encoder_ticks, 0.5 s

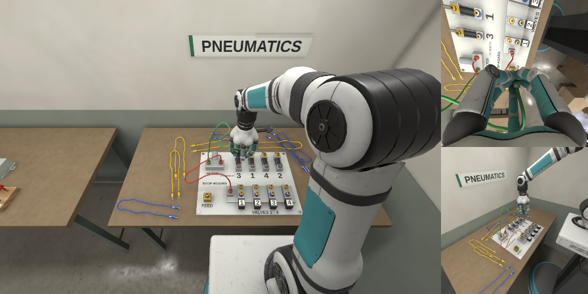R joints -12 13 115 1 59 -124, 479 98 328, -12 -1 -99, -72 69 8, 10, tips 0 -9 142, 9 -3 145, 10 10 144, -11 10 144, -10 -3 145. Torso joints 842. Base. Camera 19 188 933, 64 0 -77, 0 -100 0
1906,2191,3357,2059,2721,632,10,0,-9,142,9,-3,145,10,10,144,-11,10,144,-10,-3,145,842,0,0,2048

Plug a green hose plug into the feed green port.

1751,2238,3352,2123,2680,511,0,0,-4,139,-8,3,133,0,0,135,0,0,135,7,2,134,842,0,0,2048
